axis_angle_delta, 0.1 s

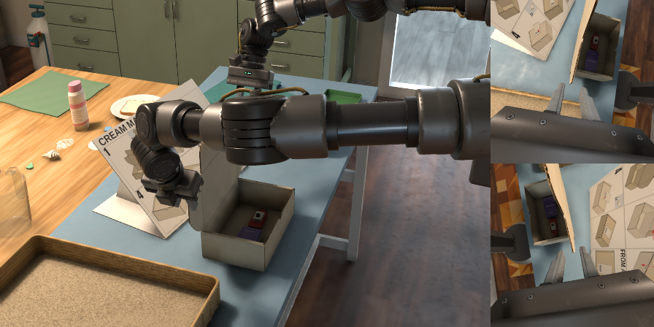R 708 -181 233, -4 45 -89, 100 8 0, 29. L 676 197 213, 4 -50 -87, -100 -8 0, 28. Base. Camera 101 1126 982, 36 -77 -53, -91 -41 -1

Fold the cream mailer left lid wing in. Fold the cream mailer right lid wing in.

right position: 0.0 0.2 -0.3
left position: 0.1 -0.1 -0.3
base: 0.0 0.0 0.0
